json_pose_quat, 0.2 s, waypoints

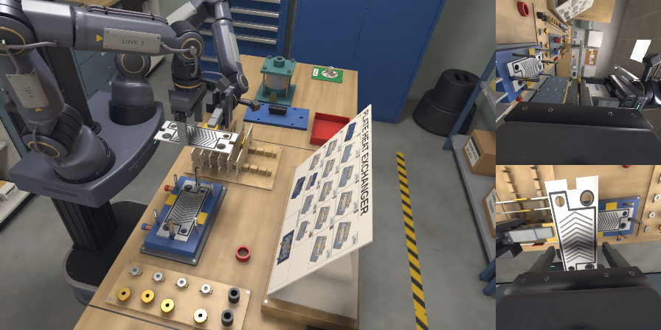R 382 -101 234, -1 0 -100, 0 -100 0, 92. L 418 -46 210, 1 -100 0, 1 0 100, 3. Base. Camera 668 -753 756, -15 72 -67, 97 24 4
{"right": {"position": [0.382, -0.101, 0.234], "rotation": [0.001, 1.000, 0.000, -0.004], "gripper": 0.092}, "left": {"position": [0.418, -0.046, 0.210], "rotation": [0.707, 0.707, 0.004, 0.000], "gripper": 0.003}, "base": [0.000, 0.000, 0.000]}

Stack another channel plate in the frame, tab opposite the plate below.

{"right": {"position": [0.382, -0.101, 0.222], "rotation": [0.001, 1.000, 0.000, 0.001]}, "left": {"position": [0.417, -0.046, 0.211], "rotation": [0.706, 0.708, 0.003, -0.001], "gripper": 0.000}, "base": [0.001, 0.001, -0.001]}
